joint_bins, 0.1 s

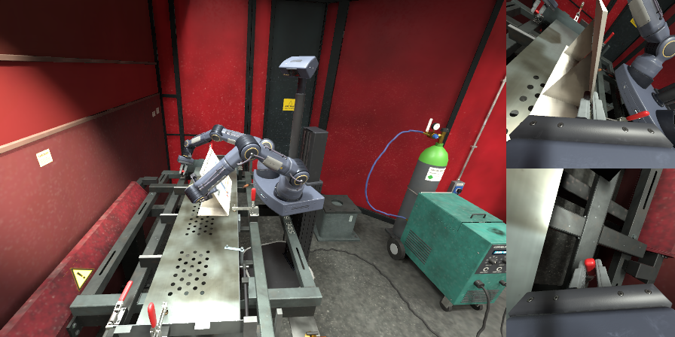R joints 23 70 -50 45 60 61 15, 601 -543 74, 34 17 -92, 92 14 37, 18. L joints -1 58 -7 75 39 88 76, 470 42 220, -48 -77 -41, -83 26 49, 3. Torso joints 574. Base. Camera 647 1117 836, -32 -85 -41, -94 33 5

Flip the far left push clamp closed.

128 124 130 134 132 123 125 32 128 128 128 128 128 128 128 1 128 128 128 128
